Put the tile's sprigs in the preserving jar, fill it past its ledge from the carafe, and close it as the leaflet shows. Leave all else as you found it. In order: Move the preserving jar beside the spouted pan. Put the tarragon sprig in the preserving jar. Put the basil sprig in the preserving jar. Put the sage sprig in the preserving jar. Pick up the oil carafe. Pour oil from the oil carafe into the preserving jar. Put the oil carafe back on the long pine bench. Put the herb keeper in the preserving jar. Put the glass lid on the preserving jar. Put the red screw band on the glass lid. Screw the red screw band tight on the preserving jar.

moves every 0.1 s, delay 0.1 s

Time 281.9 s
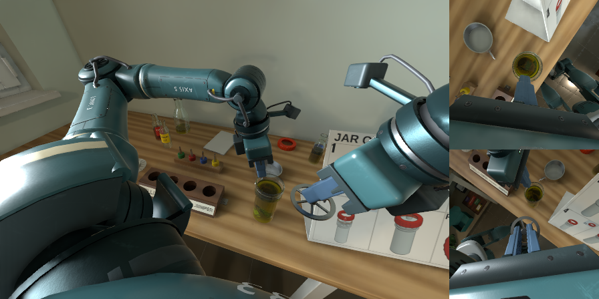C538 R536552288479591537587500549013e604538235 L526576321527596500501500400000e440529344 E548538

R496525528500506500500 L507479537501487491500
R496530534500508500500 L508475543502485490500
R496532536501508500500 L509474545503485490540
R496532535501508500500 L509474546503484490500
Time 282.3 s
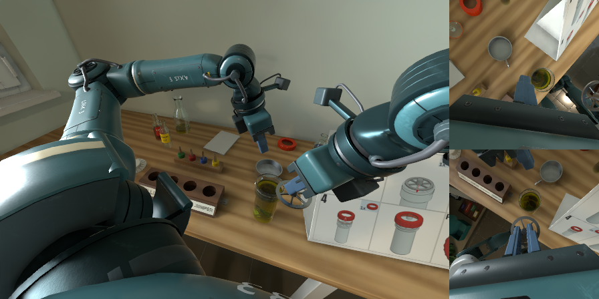C538 R535563301483591538592500540013e601542239 L529567337538592508520500402000e436530342 E548538

R497529532501508500500 L508474545503484490500
R497522525500506500500 L508474545504485491500
R498514516500504500500 L507475541504486491500e503495500
R499507508 L506480532504489493500e502495500
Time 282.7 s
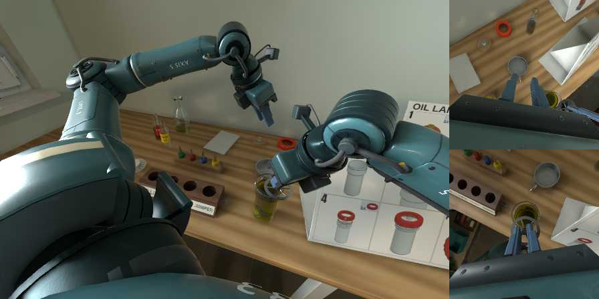C538 R534574313487591540595500531013e596547244 L533556356547586521541500409033e435530341 E548538

L504487521503493496500e502495500
L502494511501496498500
hold
hold
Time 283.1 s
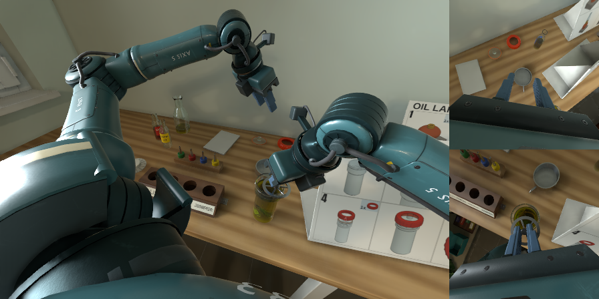C538 R534575314487591540595500530013e595547245 L534550364550582528550500413040e436528341 E548538

hold
R500501503
R499502508
R497504513
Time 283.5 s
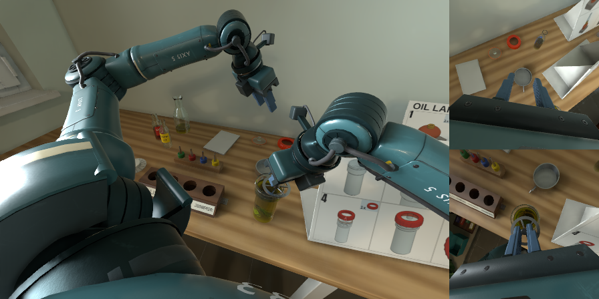C538 R534575315487591540595500530013e594547245 L534551364550582528550500413040e435528341 E548538

R497505516
R497507513
R498508508
R499509504
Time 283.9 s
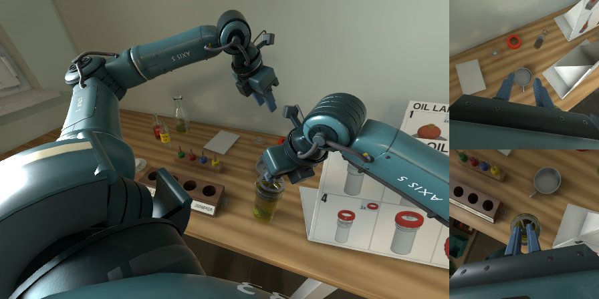C538 R532578320487591540595500530013e591547248 L534551364550582528550500413040e436528341 E548538

R500510501
R500511500
R500512500
R500513500
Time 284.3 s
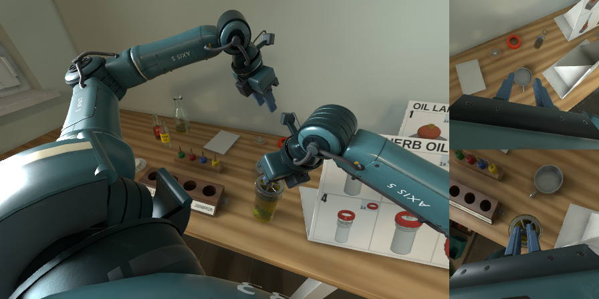C538 R532582321487591540595500530013e591550248 L534551364550582528550500413040e436528341 E548538

R500513500
R500510500
R500507500
hold
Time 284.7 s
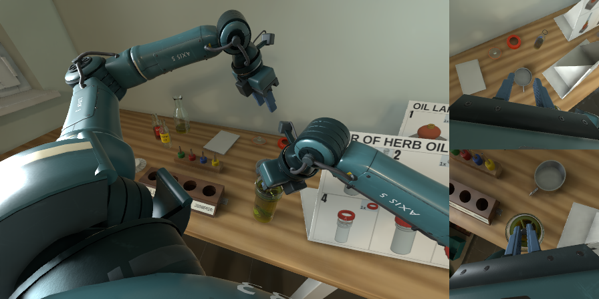C538 R532587321487591540595500530013e591552247 L534551364550582528550500413040e436528341 E548538

hold
hold
L500505505
R500500500500500500510 L500512511501500499500
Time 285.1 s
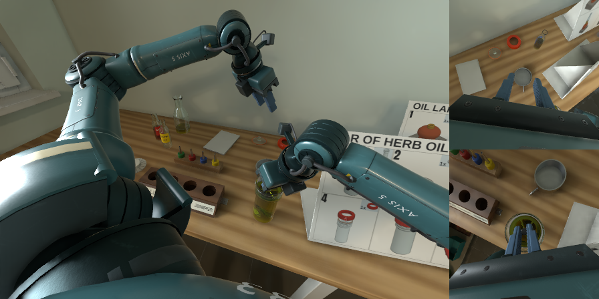C538 R532588321487591540595500530013e591553247 L534551364550582528550500413040e436528341 E548538

L501522520
R500500500 L501529527501499498500
R500497500 L501534533502499497500
R500493500 L501536535503499496500
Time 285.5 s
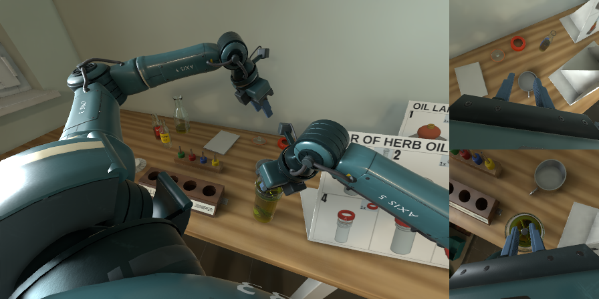C538 R532588321487591540595500530023e591553247 L535561373551581530550500414040e435530342 E548538

R500486499 L502536536504498494500
R500481499 L502536537505497493500
R501476497 L502536537506497492500
R502474495 L502537537506497491500
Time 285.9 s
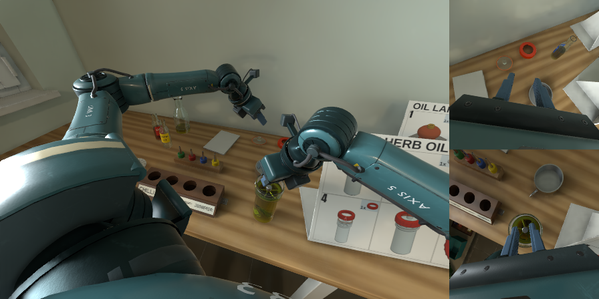C538 R532582321487591540595500530023e591550247 L535574387556575535552500415040e435535342 E548538

R502478495 L502536537505497491500
R502485496 L502536537505497492500e514505506
R501493498 L503534535506497492500
L503530532505497493500
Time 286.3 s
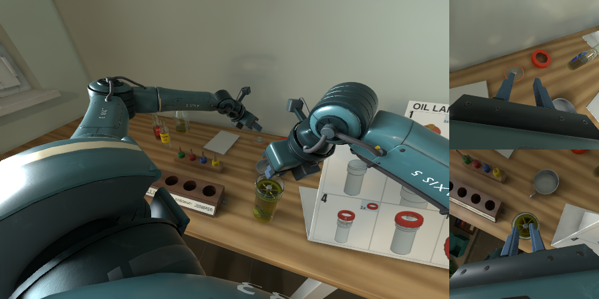C538 R533574319487591540595500530023e592545247 L536590403563566542556500417040e438539344 E548538

L501523524504498494500
R500500500 L501513514
L500505507501499498500
hold
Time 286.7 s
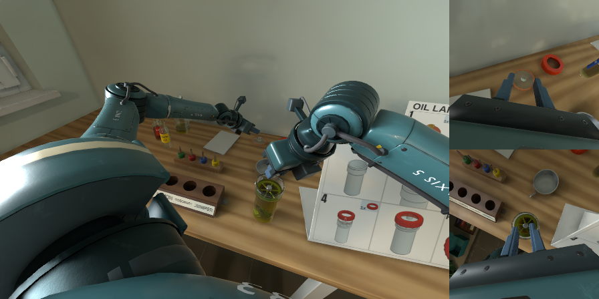C538 R533573319487591540595500530023e592545247 L537600413566558547558500419040e444542346 E548538

L500500501
hold
L501501500
L503504501
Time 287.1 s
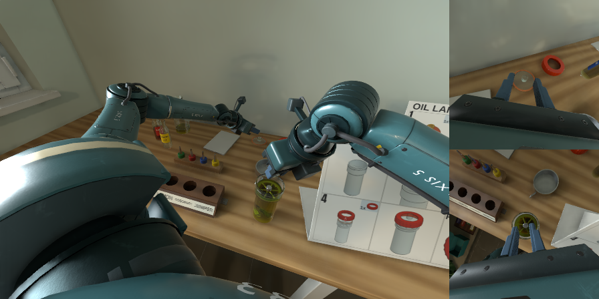C538 R533573319487591540595500530023e592545247 L537600413567557548559500419040e444542346 E548538

L506508502
L510515504
L514520505
L513521506
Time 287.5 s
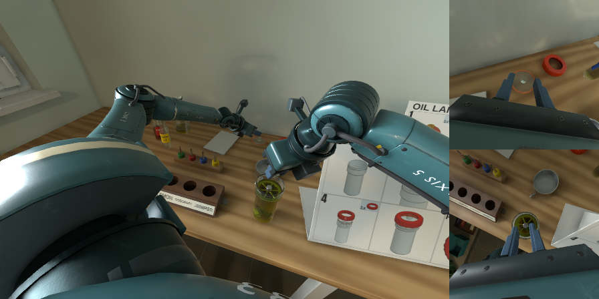C538 R533573319487591540595500530023e592545247 L541605415567557548559500419040e447543347 E548538

L511518506
L508514505
L507510504
L504507503
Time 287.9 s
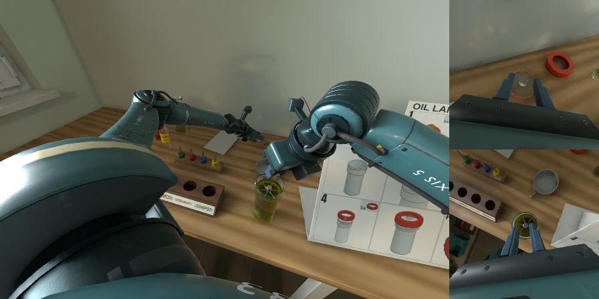C538 R533573319487591540595500530023e592545247 L545611416567557548559500419040e455547348 E548538

L502504503
hold
L501501500
hold
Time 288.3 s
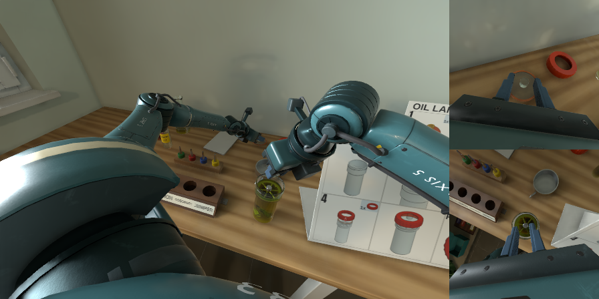C538 R533573319487591540595500530023e592545247 L546613418566557548559500419040e457549349 E548538

L500500500500500500470
hold
hold
hold
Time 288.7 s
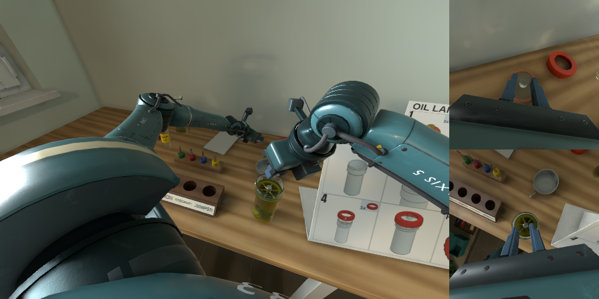C538 R533573319487591540595500530023e592545247 L546613417566557548559500419028e457549349 E548538

L500500500
hold
hold
hold
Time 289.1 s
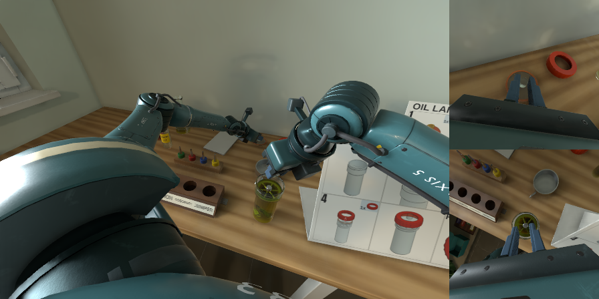C538 R533573319487591540595500530023e592545247 L546613417566557548559500419017e457549349 E548538

R503499498502500501500 L499495499
R507498496505501502500 L498490499e496490500
R514495493510502503500 L498481496501501500500
R519493489515503504500 L497475492500502500500
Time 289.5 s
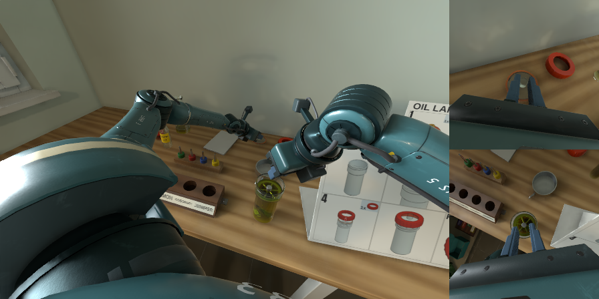C538 R535572318486588545596500530023e594546245 L545611417566557548558500419017e457547349 E548538

R523492486517504505500 L496474482500506500500
R524492486518504505540 L497475470500510500500
R523492487517504505540 L498477459500514500500
R521492487516504505540 L499479452500516500500
